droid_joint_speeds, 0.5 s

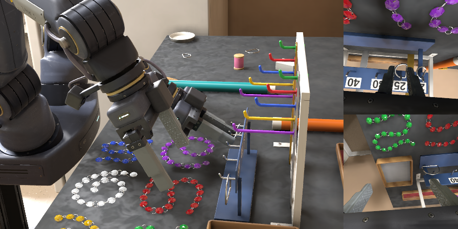R joints 26 16 -19 70 9 60 -44, 474 -573 1013, 45 -4 -89, 10 100 0, 110. L joints -65 79 -15 49 -61 47 88, 554 -326 920, 85 -9 -51, 10 99 0, 23. Torso joints 423. Camera 564 -1212 1395, -12 89 -43, 99 11 -5

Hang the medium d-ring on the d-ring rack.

[0.00, 0.00, 0.00, 0.00, 0.00, 0.00, 0.00, 0.00, 0.00, 0.00, 0.00, 0.00, 0.00, 0.00, 0.00, 0.66, 0.000]
